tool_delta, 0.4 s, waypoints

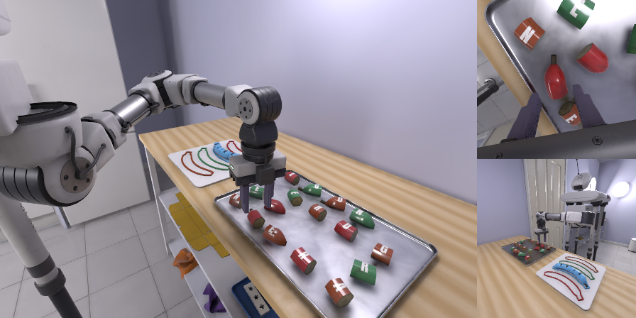R 36 316 421, 0 100 1, 94 0 35, 45. Base. Camera 379, -1 43 90, 100 2 0

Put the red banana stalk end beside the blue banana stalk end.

R501500532500500501500 B500500500
